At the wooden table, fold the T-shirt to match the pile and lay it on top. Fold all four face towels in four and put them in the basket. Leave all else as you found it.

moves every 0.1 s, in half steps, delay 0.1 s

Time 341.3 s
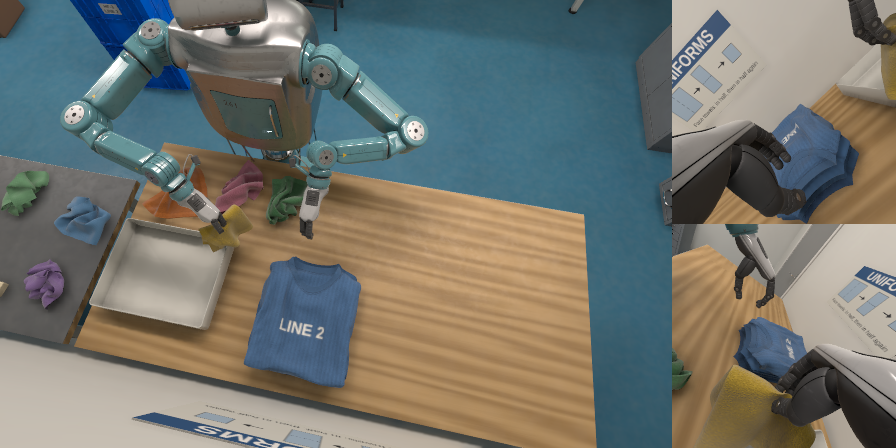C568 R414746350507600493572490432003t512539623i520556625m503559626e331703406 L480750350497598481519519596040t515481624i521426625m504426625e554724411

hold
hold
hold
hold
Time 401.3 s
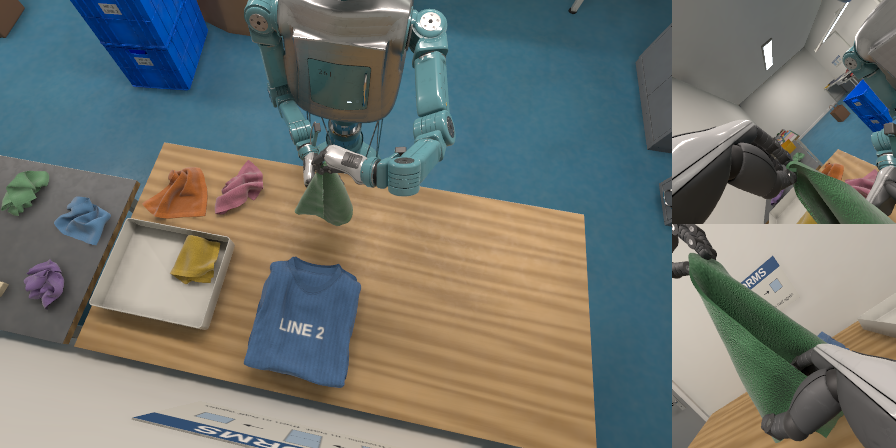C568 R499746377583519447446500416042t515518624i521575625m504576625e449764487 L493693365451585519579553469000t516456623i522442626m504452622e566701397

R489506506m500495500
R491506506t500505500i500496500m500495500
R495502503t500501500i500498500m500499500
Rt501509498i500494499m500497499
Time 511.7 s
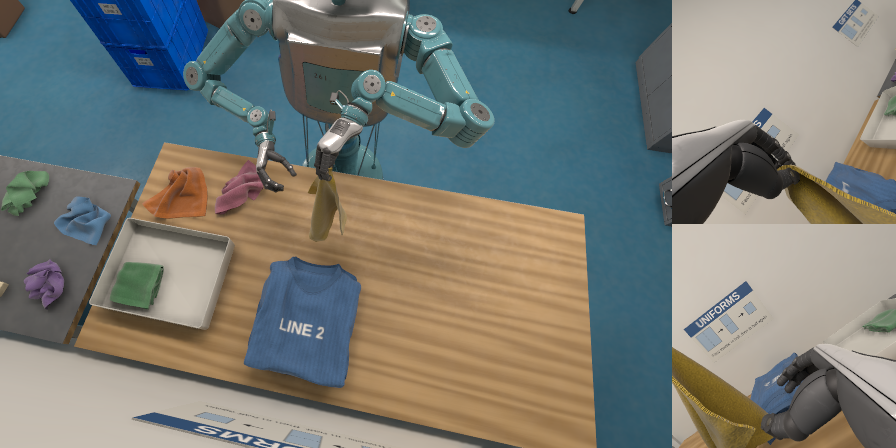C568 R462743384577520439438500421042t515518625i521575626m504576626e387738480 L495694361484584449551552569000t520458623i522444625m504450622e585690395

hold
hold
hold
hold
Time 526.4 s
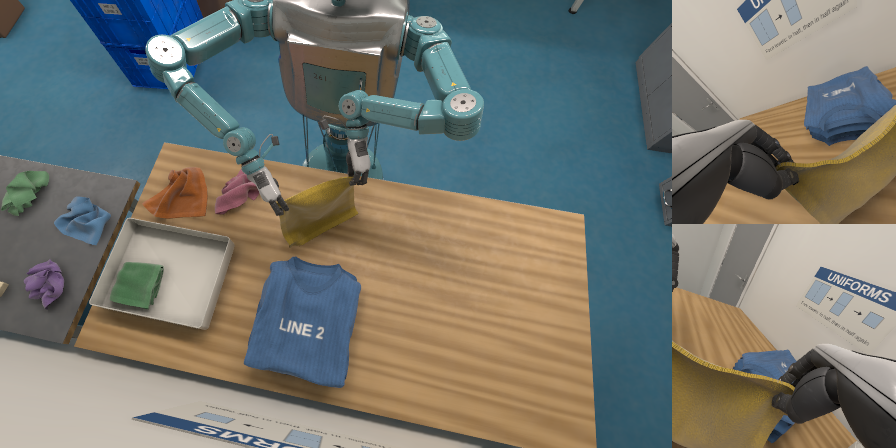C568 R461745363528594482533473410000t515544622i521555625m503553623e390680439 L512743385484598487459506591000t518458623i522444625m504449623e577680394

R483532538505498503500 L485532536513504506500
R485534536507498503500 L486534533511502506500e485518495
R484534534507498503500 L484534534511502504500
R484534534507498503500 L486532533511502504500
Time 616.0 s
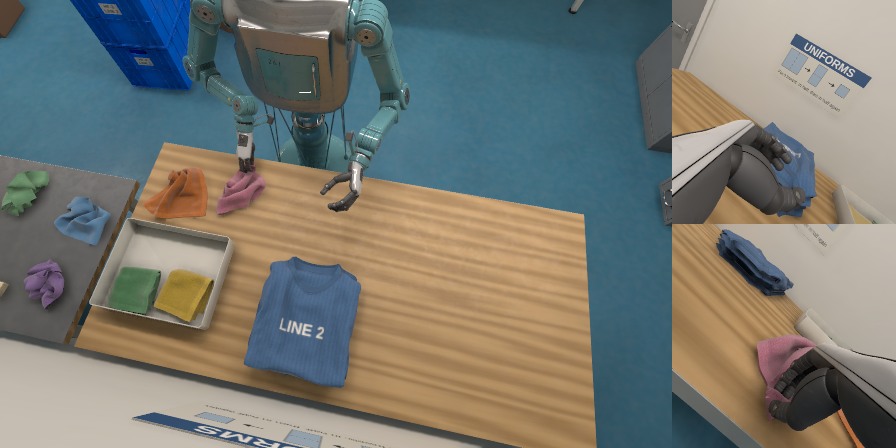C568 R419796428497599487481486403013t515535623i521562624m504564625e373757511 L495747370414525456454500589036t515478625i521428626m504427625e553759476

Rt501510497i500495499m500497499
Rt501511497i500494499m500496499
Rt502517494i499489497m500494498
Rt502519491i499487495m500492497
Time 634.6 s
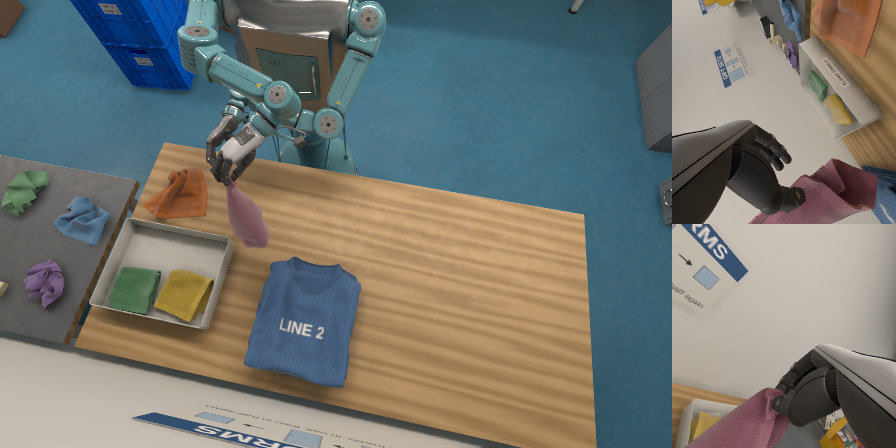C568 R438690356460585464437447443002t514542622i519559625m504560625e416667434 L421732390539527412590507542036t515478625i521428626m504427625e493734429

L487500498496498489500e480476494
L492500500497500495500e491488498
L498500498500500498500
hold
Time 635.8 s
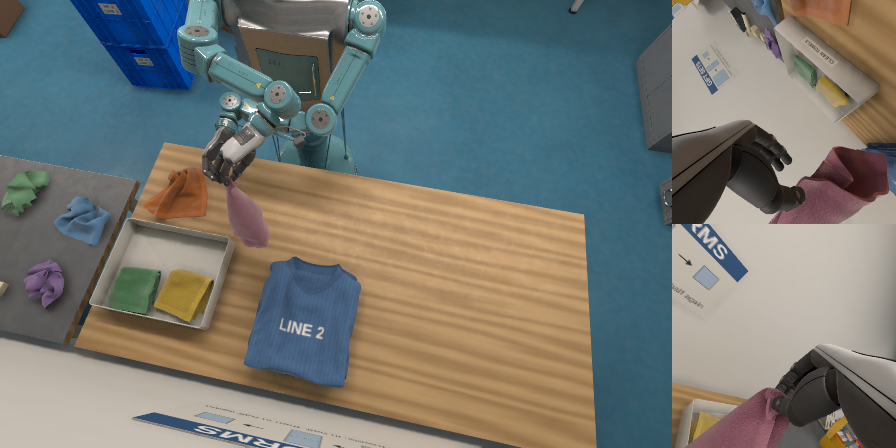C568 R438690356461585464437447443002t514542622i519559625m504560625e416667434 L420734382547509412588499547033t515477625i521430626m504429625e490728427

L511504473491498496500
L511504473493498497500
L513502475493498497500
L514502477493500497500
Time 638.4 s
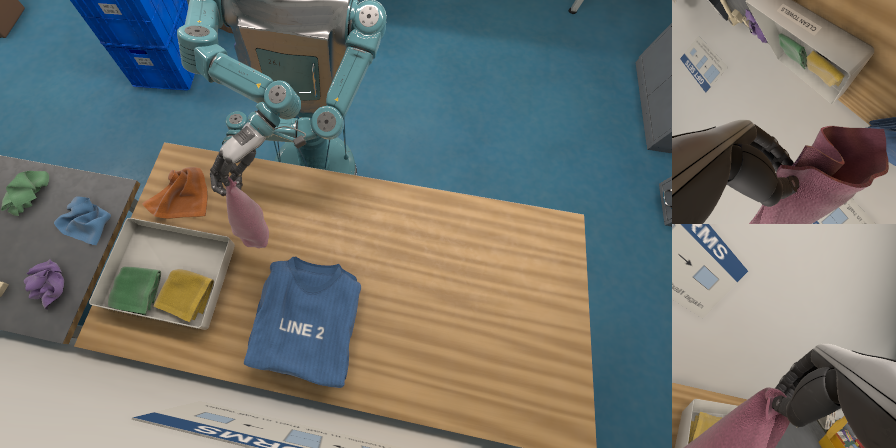C568 R438690356461585464437447443002t514542622i519559625m504560625e416667434 L427734371550495414586500550006t516461622i521442624m504437624e494727424

Lt502479490i499514494m500507497
Lt503478490i500515494
Lt504473486i500519492m501508497
Lt504473485
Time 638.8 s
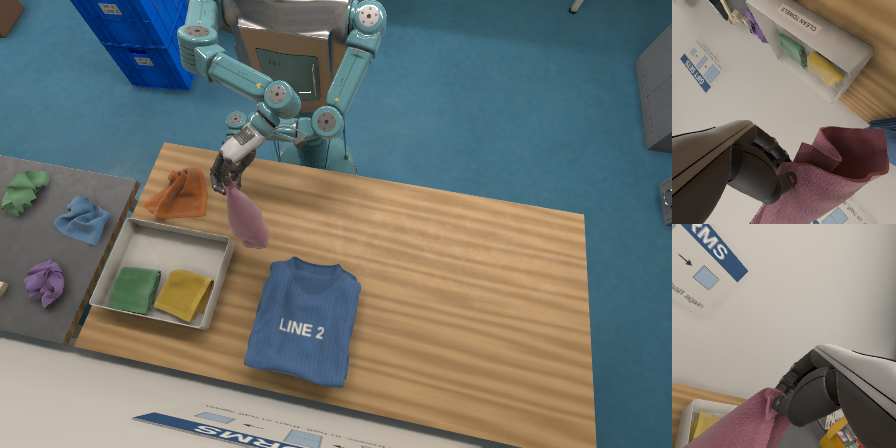C568 R438690356461585464437447443002t514542622i519559625m504560625e416667434 L427734371550495414586500550001t516458622i521442624m504441623e494727424

Lt503472485i497521491m501509497
hold
Lt501471484m500509496
R500498500 Lt502470484i495521490m500509496
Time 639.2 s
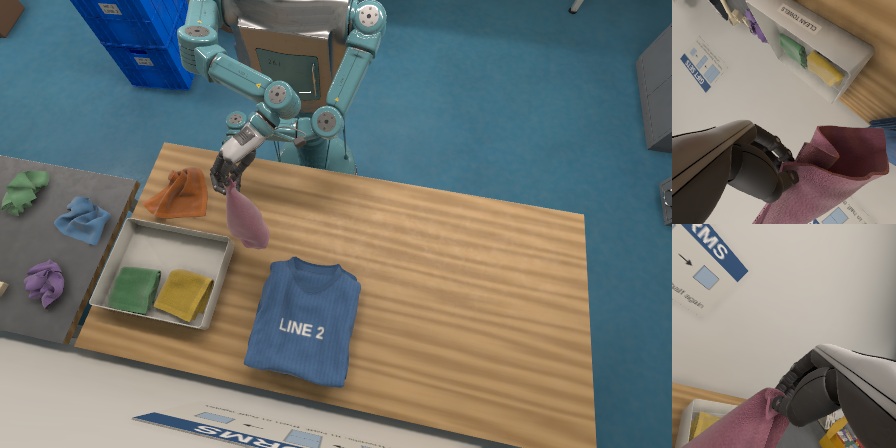C568 R438690356461585464437447443002t514542622i519559625m504560625e416667434 L427734370550495414586500550000t518458622i525443624m505443623e494727424

Lt502470484
Li496522490
Li499523489m500509496
hold
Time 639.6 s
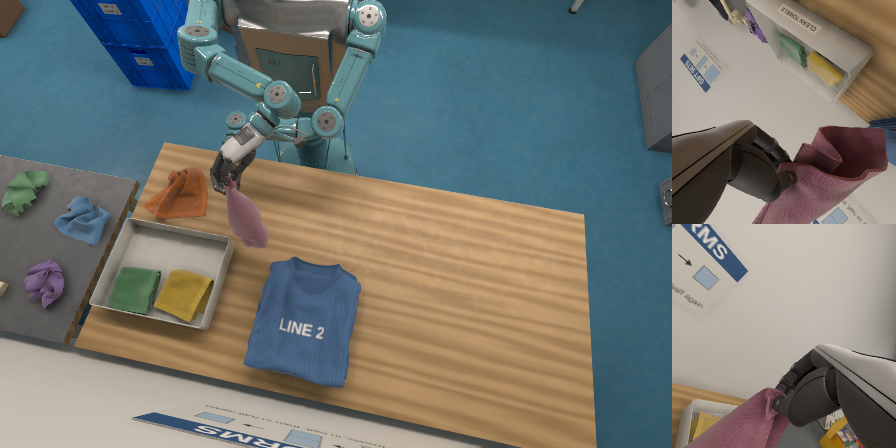C568 R438690356461585464437447443002t514542622i519559625m504560625e416667434 L427734370550495414586500550000t517457622i522442625m504443623e494727424

Lt503470483i497523489
hold
Lm501509496
hold
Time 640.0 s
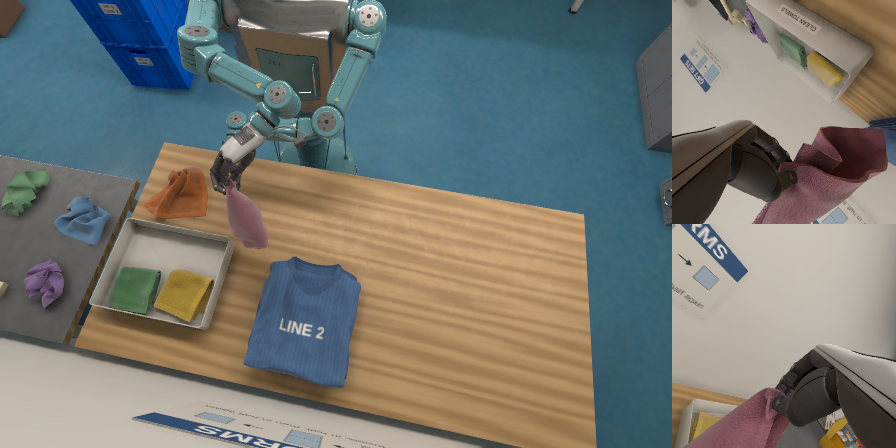C568 R438690356461585464437447443002t514542622i519559625m504560625e416667434 L427734370550495414586500550000t517457622i521442625m503443623e494727424

hold
hold
hold
hold
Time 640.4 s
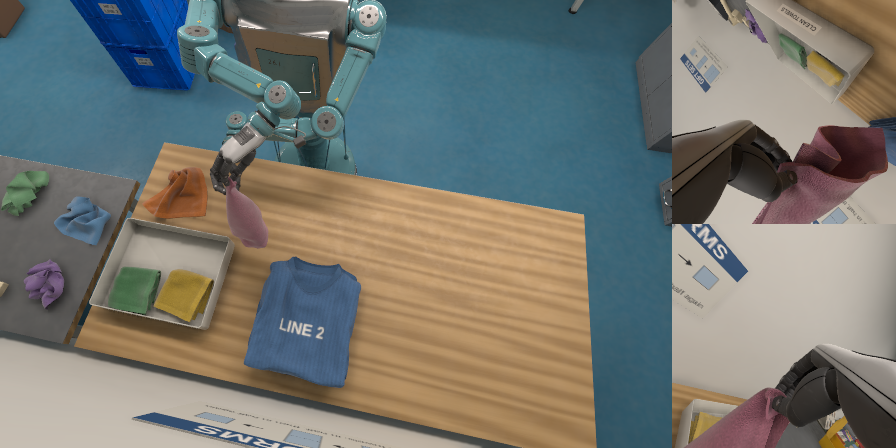C568 R438690356461585464437447443002t514542622i519559625m504560625e416667434 L427734370550495414586500550000t517457622i521442625m504444623e494727424

hold
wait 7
L503498505500502500500
L508498511500504500500
L513496516500506500500
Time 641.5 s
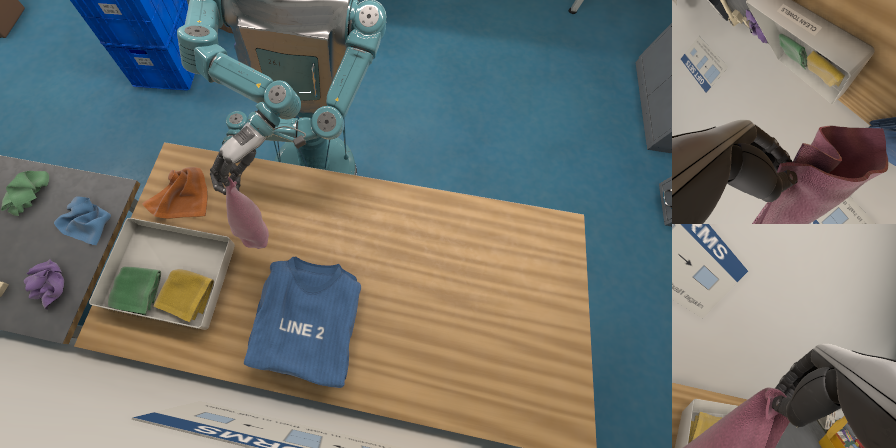C568 R438690356461585464437447443002t514542622i519559625m504560625e416667434 L427734371550495413587500550000t517457622i521442625m504444623e495727424

L516492519500508500500e530498486
L518492521498510500500
L518492521498510500500
L518492521500510500500
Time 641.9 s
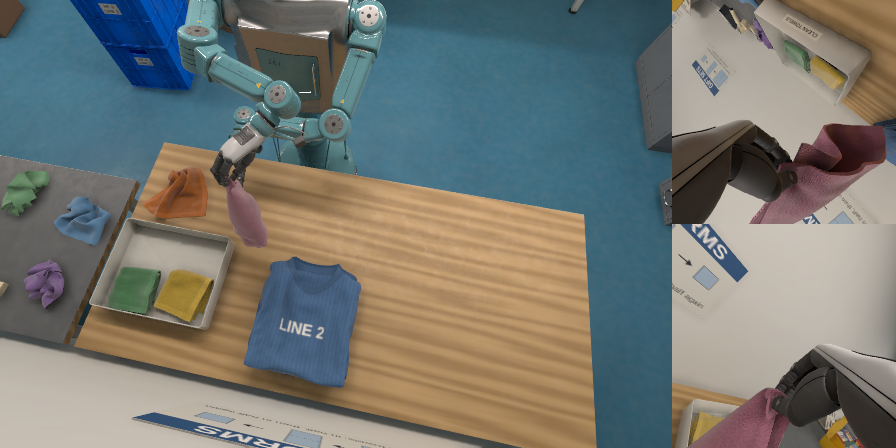C568 R438690356461585464437447443002t514542622i519559625m504560625e416667434 L430733375544495410590500544000t517457622i521442625m504444623e501727421

L518492521500510500500
L516492519500508500500
L514494518500506500500
L511496514500504500500
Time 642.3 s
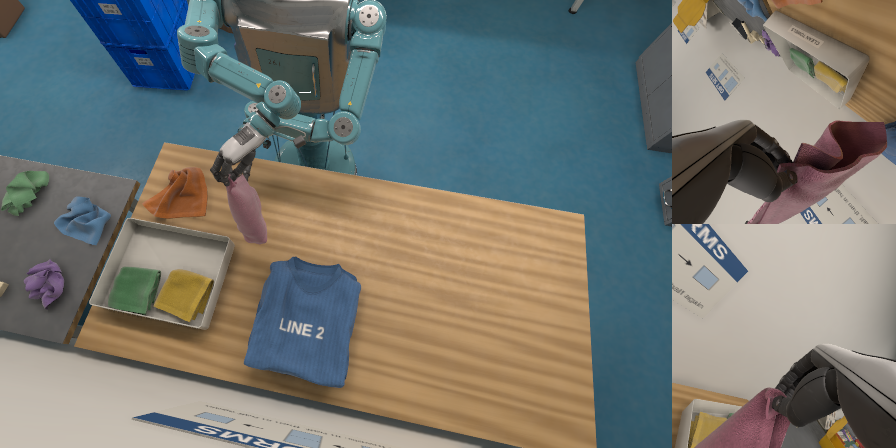C568 R438690356461585464437447443002t514542622i519559625m504560625e416667434 L433731379538495407593500538000t517457622i521442625m504443624e508728420

L508498509498504500500
hold
hold
hold
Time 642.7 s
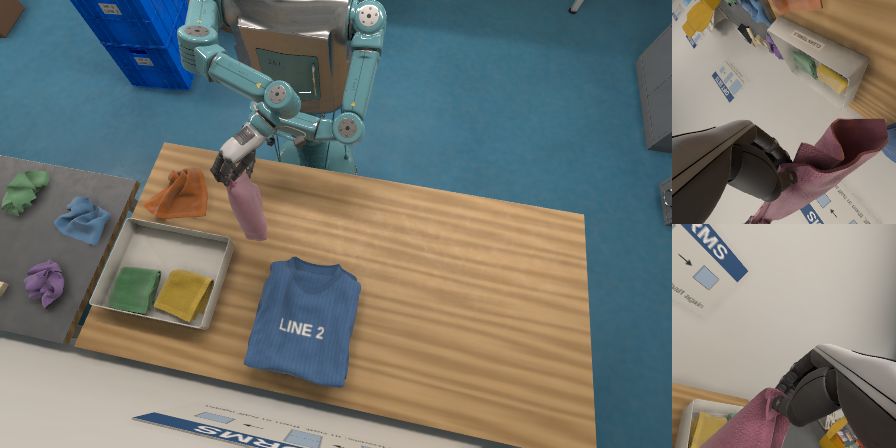C568 R438690356461585464437447443002t514542622i519559625m504560625e416667434 L435731381535495406594500535000t517457622i521442625m504443624e510728419

hold
hold
hold
hold
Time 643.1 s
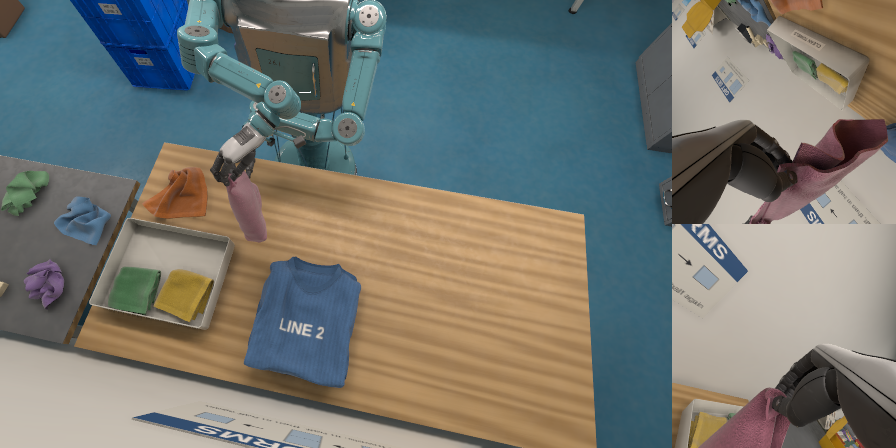C568 R438690356461585464437447443002t514542622i519559625m504560625e416667434 L435731381535495406594500535000t517457622i521442625m504443624e510728419

hold
hold
hold
hold
hold
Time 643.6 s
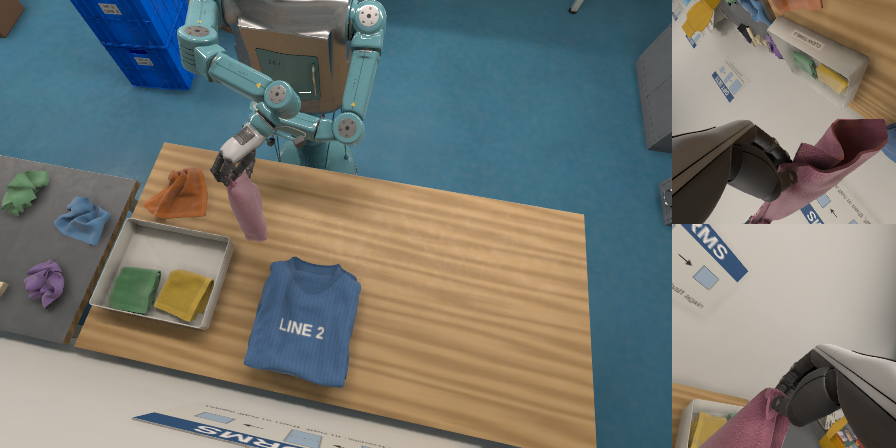C568 R438690356461585464437447443002t514542622i519559625m504560625e416667434 L435731381535495406594500535000t517457622i521442625m504443624e510728419

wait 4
L495502497500498498500
L492504491500496498500
L487504484500492500500
L482506479502490500500
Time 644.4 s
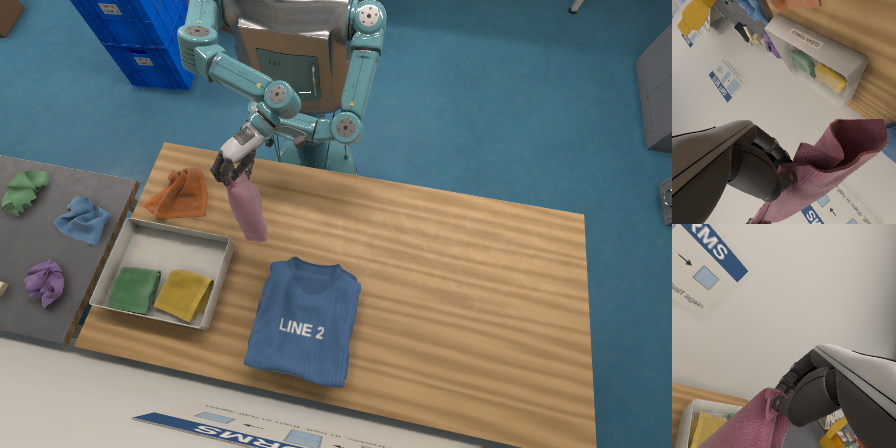C568 R438690356461585464437447443002t514542622i519559625m504560625e416667434 L434731380537494407593500537000t517457622i521442625m504443624e509728419

L480508480502490500500
L482508479500490500500
L481508477500490500500
L479508478500492500500
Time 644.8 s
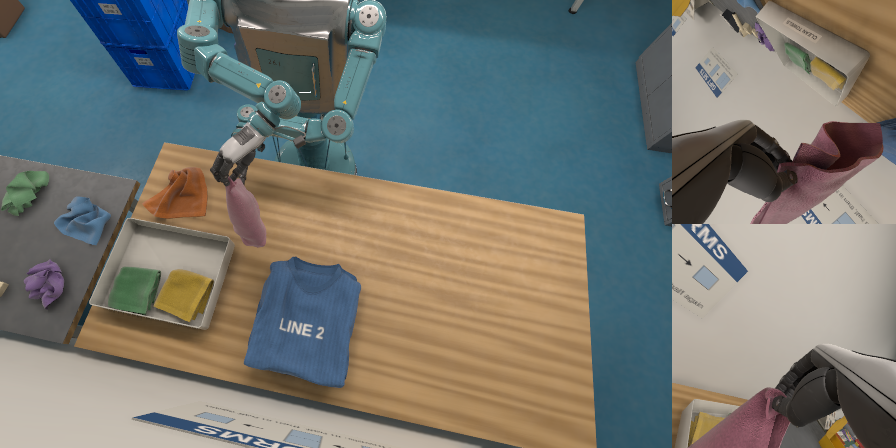C568 R438690356460585464437447443002t514542622i519559625m504560625e416667434 L430733375544495410590499544000t517457622i521442625m504444623e502728421

L482508479500492500500
L486506482500492500500
L489504488
L492502491500498500500
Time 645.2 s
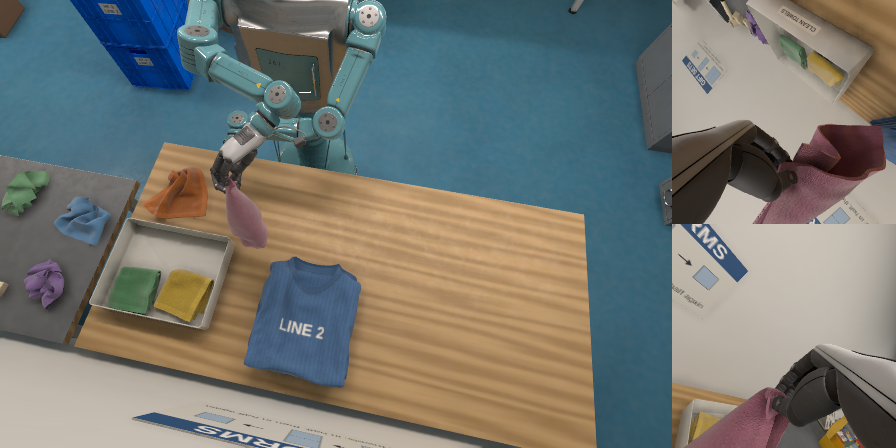C568 R438690356460585464437447443002t514542622i519559625m504560625e416667434 L427734371550495413587499550000t517457622i521442625m504444623e495727424

L497502495
hold
hold
hold
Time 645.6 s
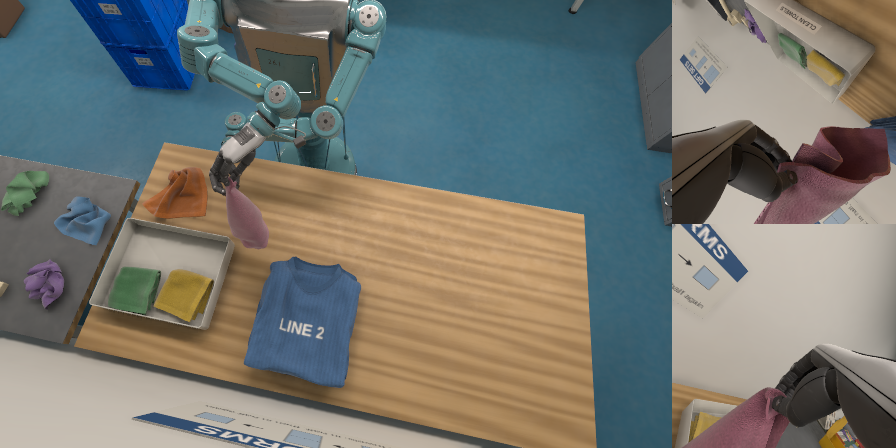C568 R438690356461585464437447443002t514542622i519559625m504560625e416667434 L426734370550494414586499550000t517457622i521442625m504444623e494727424

hold
hold
hold
hold
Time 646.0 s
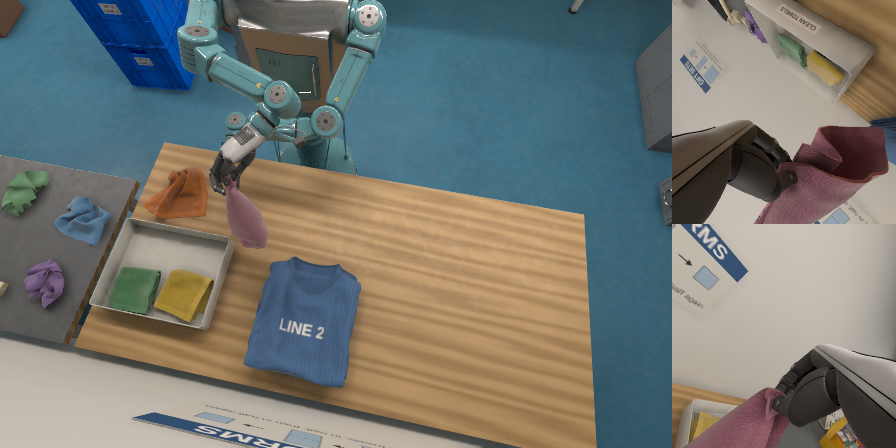C568 R438690356461585464437447443002t514542622i519559625m504560625e416667434 L426734370550495414587499550000t517457622i521442625m504444623e494727424

hold
L498500500500500502500t503470484
L498500502t502478490i499518493m501506498
Lt500497498i500505498m500499500
Lt499510502i500496501m500494502
Lt498512502i500495500m500494501
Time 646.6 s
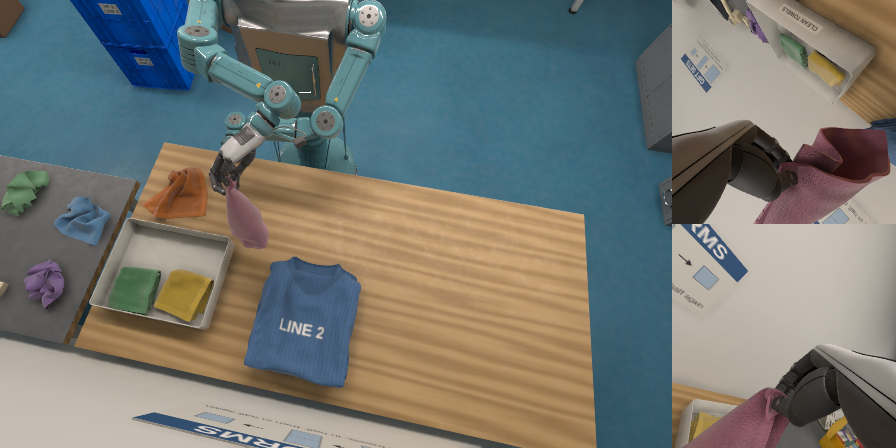C568 R438690356461585464437447443002t514542622i519559625m504560625e416667434 L426734370550495414587500550002t517459623i521442625m504442624e494727424

Lt498512502i500494500m500494501
Lt499507501i500497500m500498500
Lt500502500i500499500
Lt500499500
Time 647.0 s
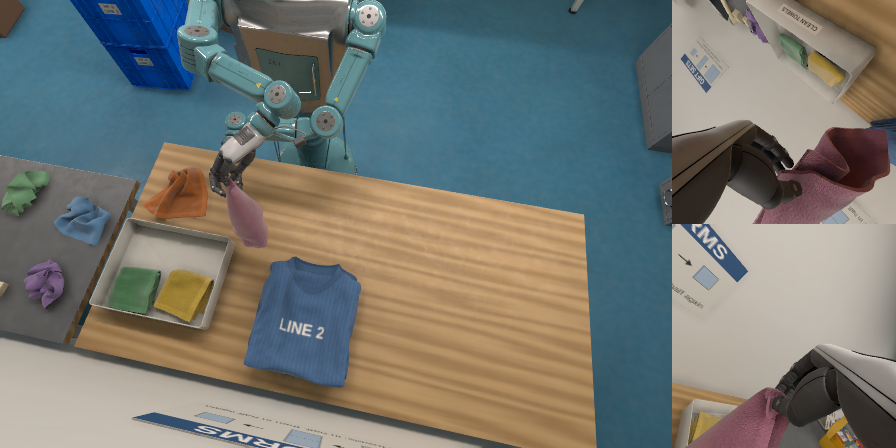C568 R438690356461585464437447443002t514542622i519559625m504560625e416667434 L426735370550495414587500550019t515471625i521436625m504436625e494727424

Li500501500
L497500505t500499500
L495500507e492494500
L494500509
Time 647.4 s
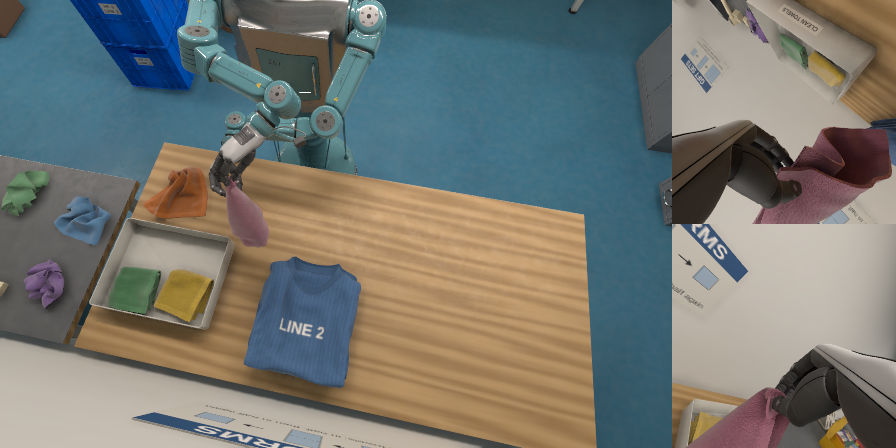C568 R438690356460585464437447443002t514542622i519559625m504560625e416667434 L425735371550495414587500550018t515470624i521437625m504437625e493727425

L496500509
L497502507
hold
L502500502
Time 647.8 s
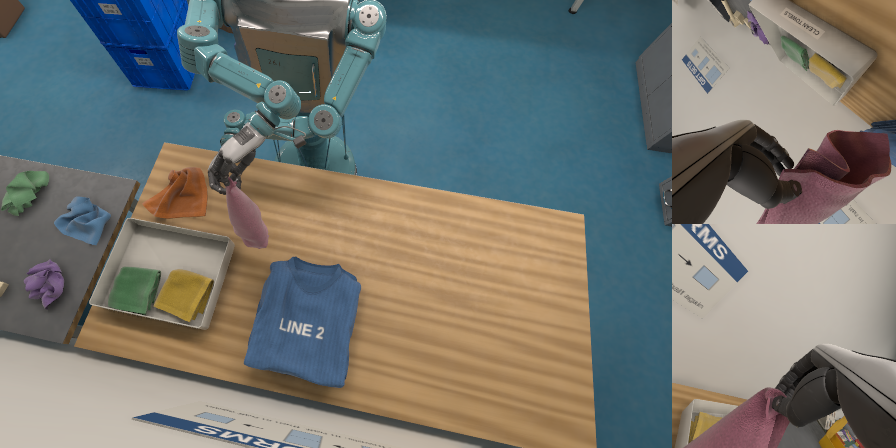C568 R438690356461585464437447443002t514542622i519559625m504560625e416667434 L425735372550495414587500550017t515470624i521437625m504437625e492727425

L507500503
L509500504
L511500506
L513500506
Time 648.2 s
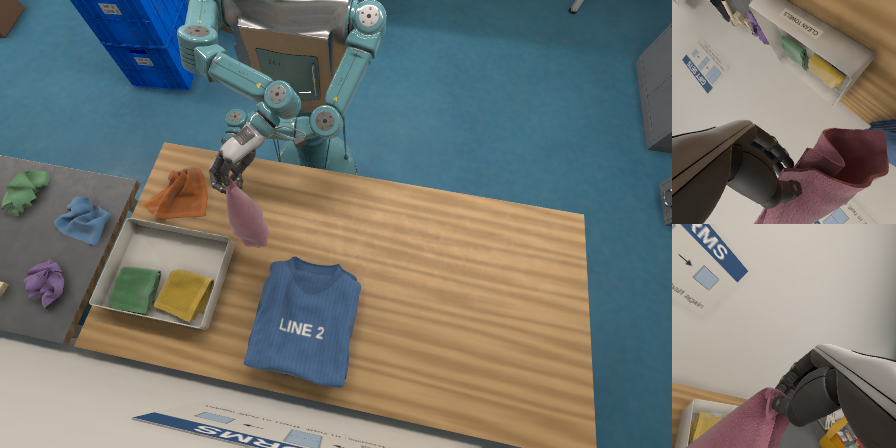C568 R438690356461585464437447443002t514542622i519559625m504560625e416667434 L426735373550495414587500550017t515470624i521437625m504437625e493727425

L511500506
L511500506
L511500506
L509500504
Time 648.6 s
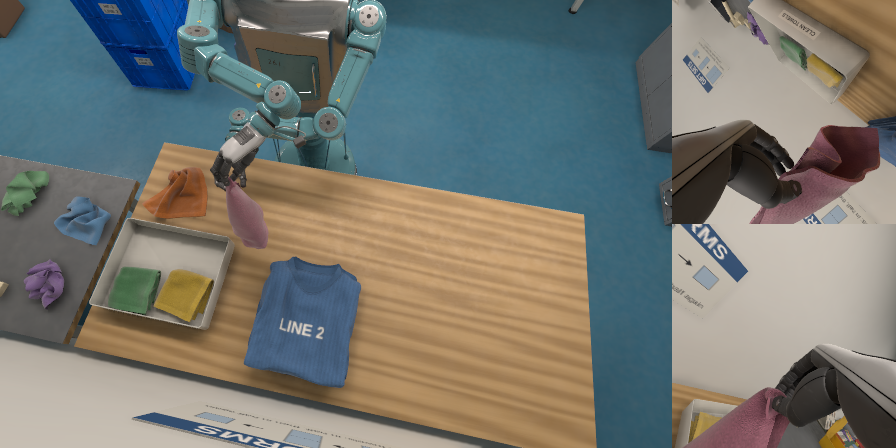C568 R438690356461585464437447443002t514542622i519559625m504560625e416667434 L429735374550495414587500550017t515470624i521437625m504437625e496728424

L507500503
hold
hold
hold
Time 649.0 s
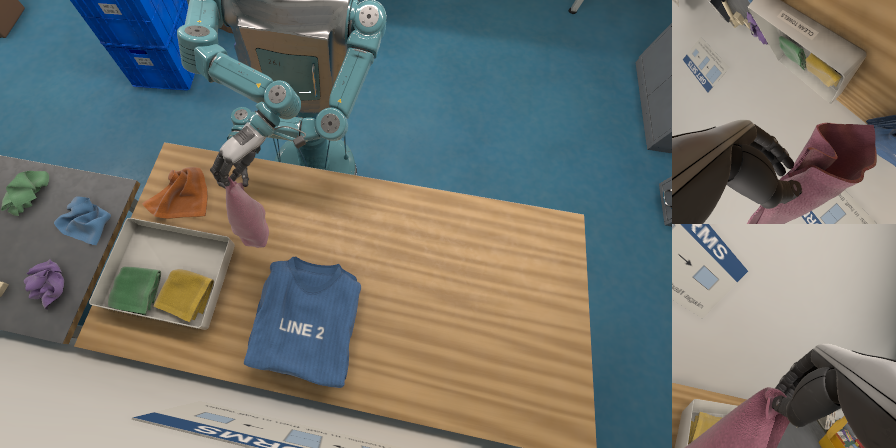C568 R438690356461585464437447443002t514542622i519559625m504560625e416667434 L430735375550495414587500550017t515470624i521437625m504437625e497728423

hold
hold
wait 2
L498496502
L499494504
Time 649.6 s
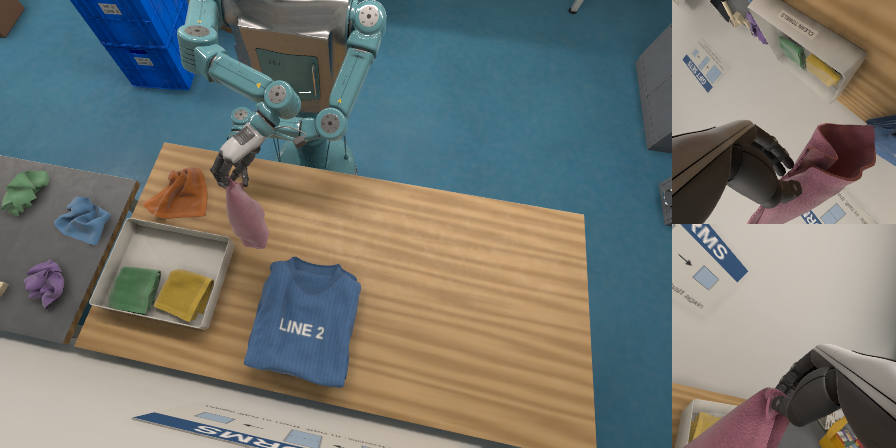C568 R438690356461585464437447443002t514542622i519559625m504560625e416667434 L430735375550495414587500550017t515470624i521437625m504437625e497728423

L497494505
L497496505
hold
L500498500
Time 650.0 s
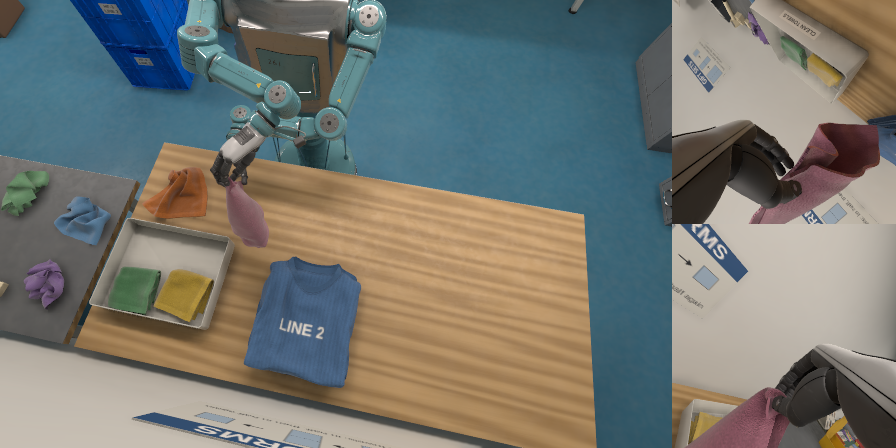C568 R438690356461585464437447443002t514542622i519559625m504560625e416667434 L429734376550495414587500550017t515470624i521437625m504437625e497728424

hold
hold
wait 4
L498500502
L496500503
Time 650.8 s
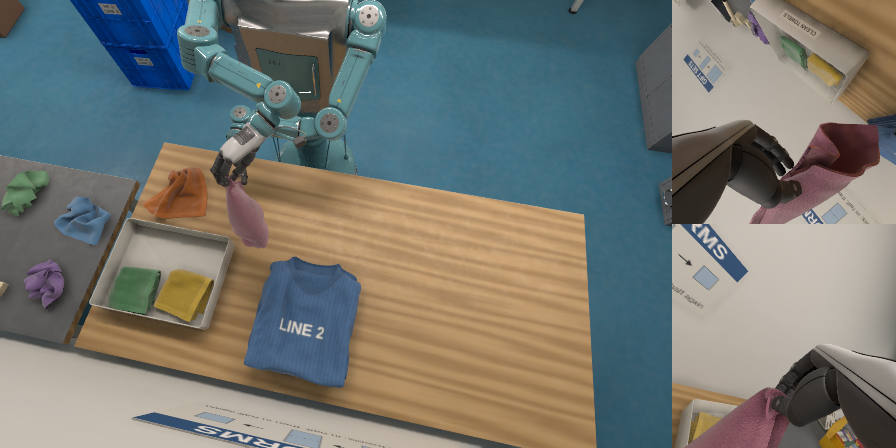C568 R438690356461585464437447443002t514542622i519559625m504560625e416667434 L429733376550495414587500550017t515470624i521437625m504437625e497728423

L495500503
L495500503
hold
L498500500
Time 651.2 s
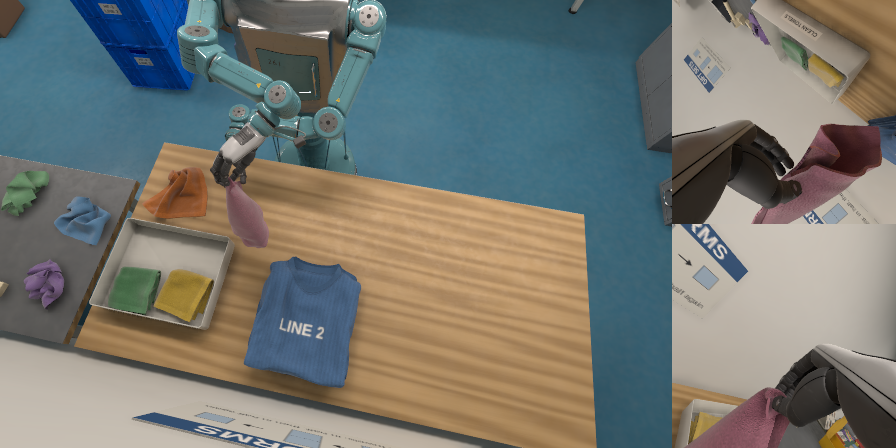C568 R438690356461585464437447443002t514542622i519559625m504560625e416667434 L428733376550495414587500550017t515470624i521437625m504437625e496728424

hold
hold
hold
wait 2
L504500501
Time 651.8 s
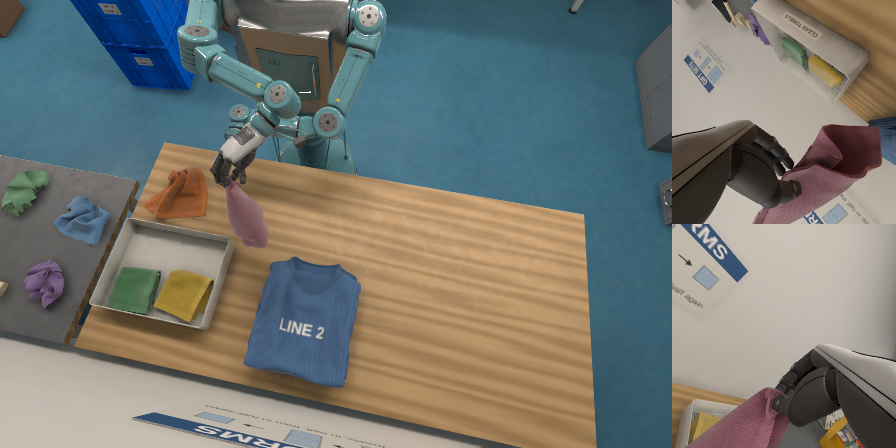C568 R438690356461585464437447443002t514542622i519559625m504560625e416667434 L428733376550495414587500550017t515470624i521437625m504437625e496728424

L509500502
L511500502
L511500502
L513500502
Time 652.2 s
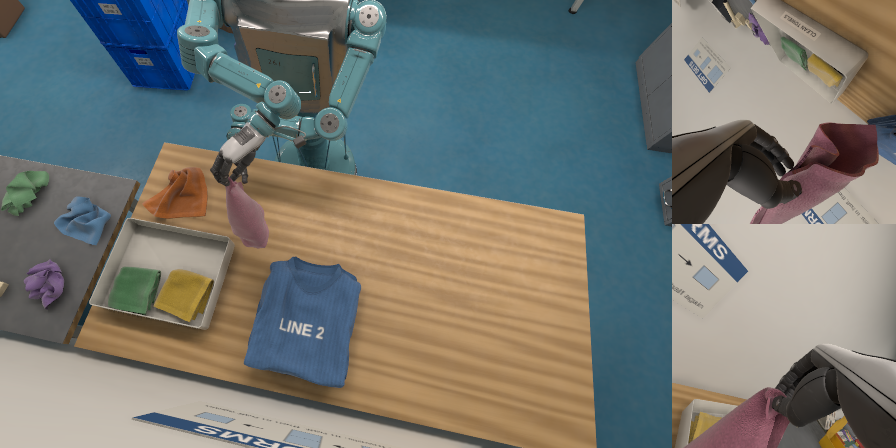C568 R438690356461585464437447443002t514542622i519559625m504560625e416667434 L430733377550495414587500550017t515470624i521437625m504437625e497728424

L513500502
L513500502
L512500500
L511500496
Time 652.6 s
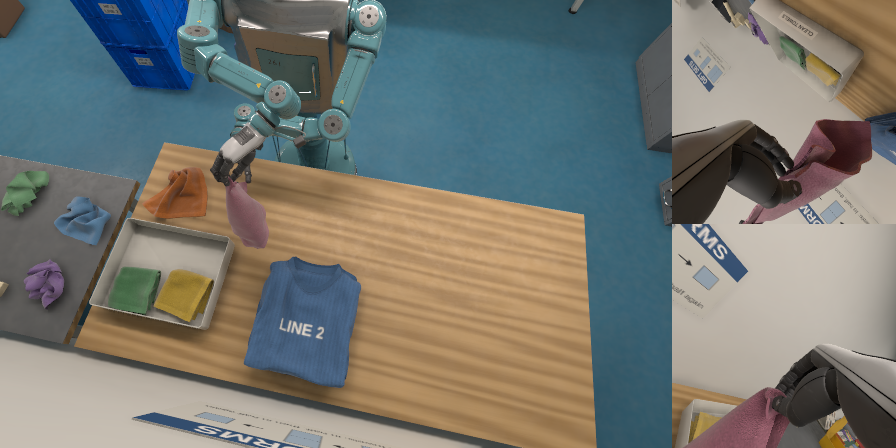C568 R438690356461585464437447443002t514542622i519559625m504560625e416667434 L432733377550495413587500550017t515470624i521437625m504437625e499729423

L509500494
hold
hold
hold
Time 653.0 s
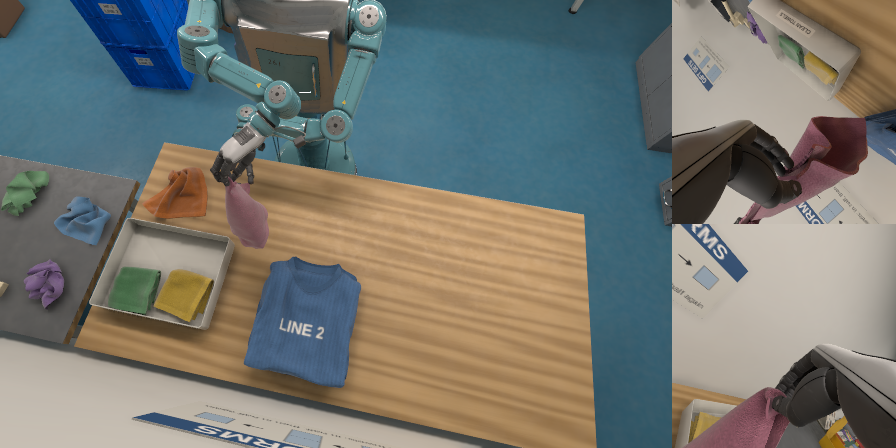C568 R438690356461585464437447443002t514542622i519559625m504560625e416667434 L434733376550495414587500550017t515470624i521437625m504437625e501729422

L500502500t500499500
Lt501494498i500503499m500502499
L500502500t501489497i500506498m500503499
L500502500t501487496i500508498m500504499
